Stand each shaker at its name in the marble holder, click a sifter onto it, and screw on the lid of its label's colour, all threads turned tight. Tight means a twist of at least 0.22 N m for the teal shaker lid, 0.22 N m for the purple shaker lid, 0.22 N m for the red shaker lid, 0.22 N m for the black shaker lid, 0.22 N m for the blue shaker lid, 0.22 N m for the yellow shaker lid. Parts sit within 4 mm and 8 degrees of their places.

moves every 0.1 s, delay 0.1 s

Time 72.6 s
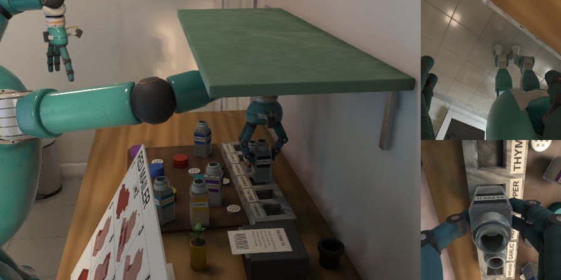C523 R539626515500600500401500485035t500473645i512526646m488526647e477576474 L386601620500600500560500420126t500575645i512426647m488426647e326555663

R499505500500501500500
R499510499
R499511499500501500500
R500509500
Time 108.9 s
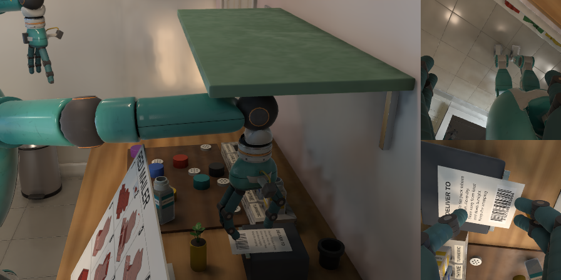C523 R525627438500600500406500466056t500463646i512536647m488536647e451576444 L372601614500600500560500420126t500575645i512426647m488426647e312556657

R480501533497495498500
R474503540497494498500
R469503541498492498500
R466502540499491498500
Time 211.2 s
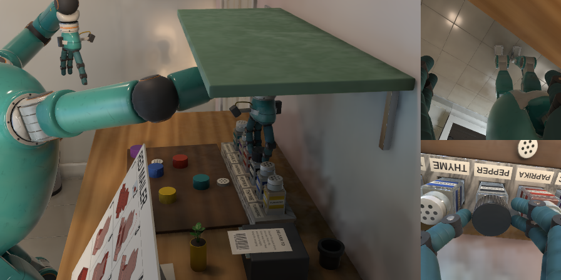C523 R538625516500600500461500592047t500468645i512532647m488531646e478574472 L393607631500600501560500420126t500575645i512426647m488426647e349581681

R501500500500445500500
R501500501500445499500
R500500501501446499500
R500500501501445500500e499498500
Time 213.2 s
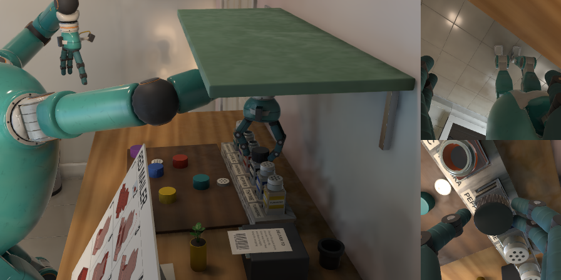C523 R537625516500600501595500470047t500467646i512532647m488531646e478576472 L393606631500600501560500420126t500575645i512426647m488426647e348581681

R500501499500457499500
R500501500500474500500
R500500500500491500500
hold
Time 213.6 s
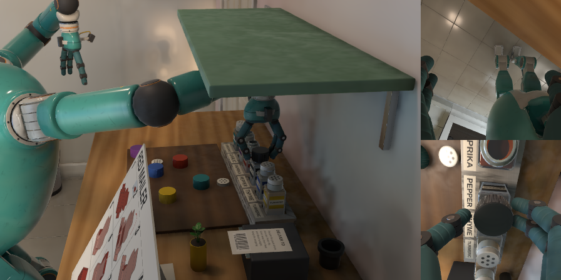C523 R537625516500600500596500529047t500467646i512532647m488531646e479577472 L393607631500600501560500420126t500575645i512426647m488426647e349581681

R500500500500500500500
Rt500505500i500496500m500496500
Ri500495500
R499501500t500505500i500495500m500495500
Rt500506500i500495500m500495500
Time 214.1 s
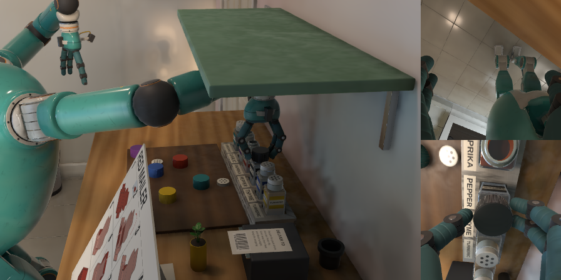C523 R537625516500600500595500530041t500471646i512529647m488529646e479577472 L393607631500600501560500420126t500575645i512426647m488426647e349581681

Rt500506500i500495500m500499500
Rt500506498i500496499m500496499
R500500500500503500500t500518493i500486496m500486496
R500500500500516500500t500529487i500477492m500477493
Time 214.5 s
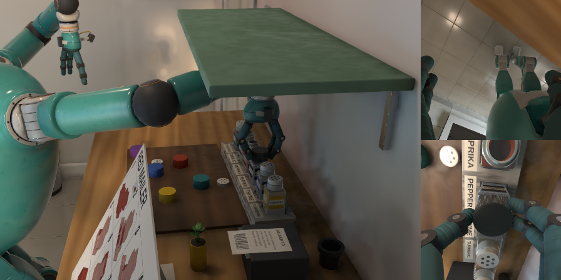C523 R537625516500600500596500529036t500474646i512526647m488527646e478577471 L393607631500600501560500420126t500575645i512426647m488426647e349581681

R500500500500532500500t500523490i500481493m500481494
R500499500500545501500t500523491i500480494m500480494
R500499501500552501500e500496502
R500500501499554501500
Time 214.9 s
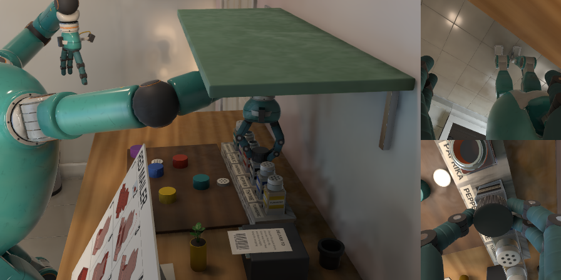C523 R537625516500600501597500477033t500476645i512526646m488527646e478577471 L393607631500600501560500420126t500575645i512426647m488426647e349581681

R500500501499554500500
R500500501499555500500
R500499500500552500500
R500499500500541501500
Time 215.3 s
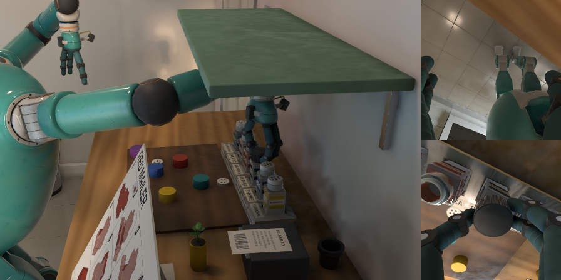C523 R538626516500600500551500414033t500476645i512526646m488526646e478576472 L393607631500600501560500420126t500575645i512426647m488426647e349581681

R500500500500529501500
R500500501500522500500
R500500500500521500500
R500500500500521500500
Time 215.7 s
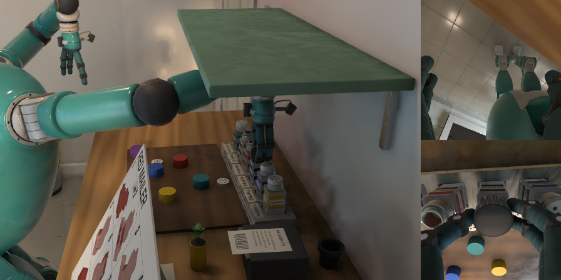C523 R538625516500600500510500400033t500476645i512526646m488526646e478576472 L393607631500600501560500420126t500575645i512426647m488426647e349581681

R500500500500521500500
R500500500500521500500
R500500500500521501500e499496501
R500500500500521501500
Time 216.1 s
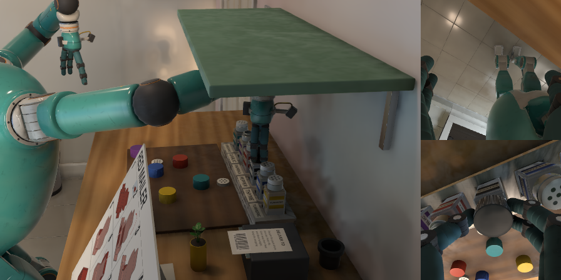C523 R538626516501600500478500403033t500476645i512526646m488526646e478576472 L393607631500600501560500420126t500575645i512426647m488426647e349581681

R500500500500521500500
R500500500499521500500
R500500500499521500500
R500500500500521500500
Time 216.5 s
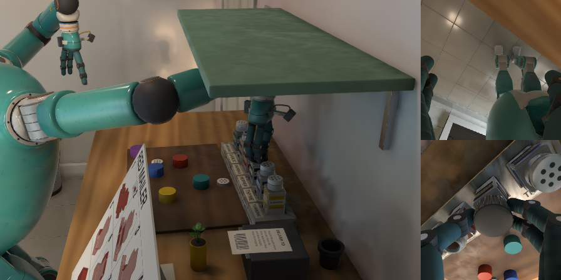C523 R538626516500600500448500415033t500476645i512526646m488526646e478575472 L393607631500600501560500420126t500575645i512426647m488426647e349581681

R500500500500521500500
R500500500500522501500
R500500500500521501500
R499500500500521500500
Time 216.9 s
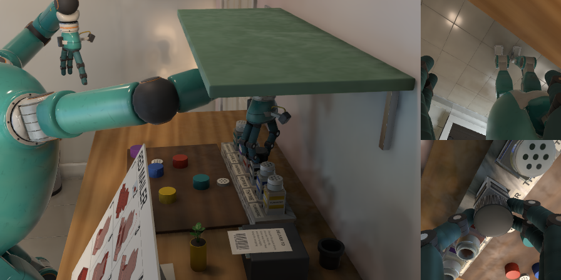C523 R538626516500600500423500436033t500476645i512526646m488526646e478575472 L393607631500600501560500420126t500575645i512426647m488426647e349581681

R499500500500521500500
R500500500499521500500
R500500500499521501500
R500500500500521501500
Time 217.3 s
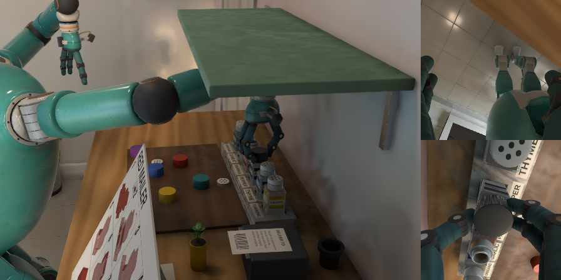C523 R538626516501600499407500463033t500476645i512526646m488526646e478575472 L393607631500600501560500420126t500575645i512426647m488426647e349581681

R500500500500521500500
R499500499500521500500
R499500500500521500500
R500500500500521501500
